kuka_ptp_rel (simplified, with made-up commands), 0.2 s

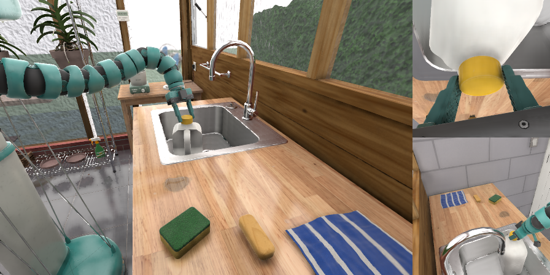R joints -16 25 -14 8 -39 -37 87, 737 80 1141, 27 -41 -87, 84 54 0, 53. Torso joints 885. Camera 768 -745 1485, 6 88 -48, 100 -7 0

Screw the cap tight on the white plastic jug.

PTP_REL {A1 -0.18, A2 -0.04, A3 0.07, A4 0.05, A5 -0.02, A6 -0.02, A7 -0.25}
GRIP(45.9)
